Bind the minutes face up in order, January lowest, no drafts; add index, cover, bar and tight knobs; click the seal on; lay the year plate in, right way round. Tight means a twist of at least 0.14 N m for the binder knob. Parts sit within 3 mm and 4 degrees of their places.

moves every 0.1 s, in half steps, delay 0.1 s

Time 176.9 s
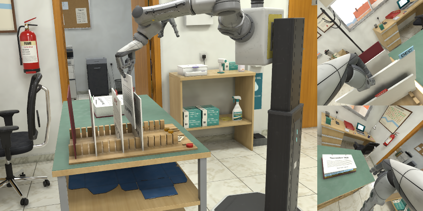C513 R513508765500600500419500558104t509490633i525612635m507613635r489613631e584466821 L463543616500600500597500524000t518456634i518441635m507453569r489455561e562473574

L476486614t504467483
L480488612t504467483
L481486610t504467483
L480486612502502501500t504467483
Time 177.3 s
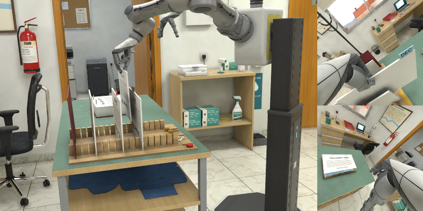C513 R513508765500600500419500558104t509490633i525612635m507613635r489613631e584467821 L457541640500600500597500524000t518456634i518441635m507452568r489453561e543469583

L478486611t504467483
L476488610t504467483
L476488610499500502500t504467483i507533481e417480584
L478488611498500506500t504467483e423480588
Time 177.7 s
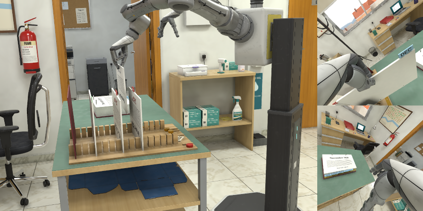C513 R513508765500600500419500558104t509490633i525612635m507613635r489613631e584466821 L451540664500600500597500523000t518456634i518441635m507452568r489453561e524466596

L478488611498500511500t504467483e429482594
L478492611496500517500t503467483
L476494610496498524500t503467483
L475498609494498530500t503467483
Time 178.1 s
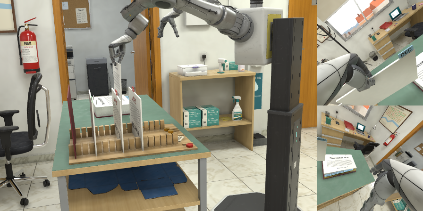C513 R513508765500600500419500558104t509490633i525612635m507613635r489613631e584466821 L445538688491600497597509524000t518456634i518441635m507452568r489453561e509462616

L473500607492498533500t503467483
L475500609492498533500t503467483e453506633
L474500610492498533500t503467483e462510641
L474500610491498535500t503467483
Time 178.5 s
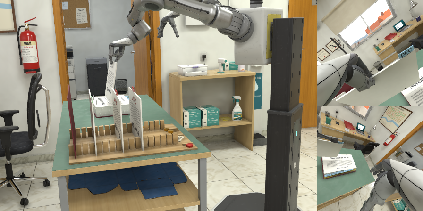C513 R513508765500600500419500558104t509490633i525612635m507613635r489613631e584466821 L437539712470595492592532524000t518456634i518441635m507452568r489453561e498462641

L474500610491498535500t503467483
L474500610491498535500t503467483
L474502606492498533500t503467483
L476502595493498532500t503467483
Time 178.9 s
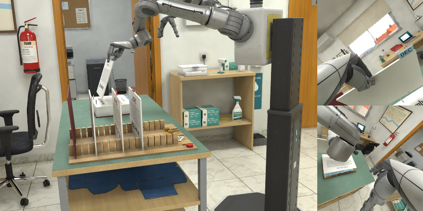C513 R513508765500600500419500558104t509490633i525612635m507613635r489613631e584466821 L430540735448584485581554523000t518455634i518441635m507452568r489453561e493466671

L479502585493498529500t503467483
L485508565494500527500t503468483
L490516547494500523500t503468483e517544582
L496522524496500517500t503468484e516532562
